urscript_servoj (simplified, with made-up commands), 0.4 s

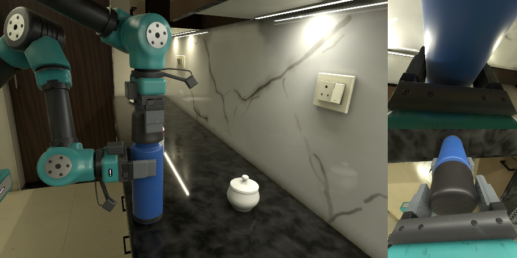R joints -16 28 92 -21 68 -165, 623 -204 251, 0 -1 -100, 18 -98 1, 73. L joints -38 58 112 -140 82 153, 622 -204 155, 100 2 -1, -2 100 0, 72. Camera 568 -767 409, 27 92 -29, 96 -27 4
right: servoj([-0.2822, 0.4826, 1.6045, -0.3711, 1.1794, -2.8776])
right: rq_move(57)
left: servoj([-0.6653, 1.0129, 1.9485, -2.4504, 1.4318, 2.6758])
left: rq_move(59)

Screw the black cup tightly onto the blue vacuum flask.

right: servoj([-0.2777, 0.4850, 1.6197, -0.3742, 1.1571, -2.5175])
right: rq_move(83)
left: rq_move(86)
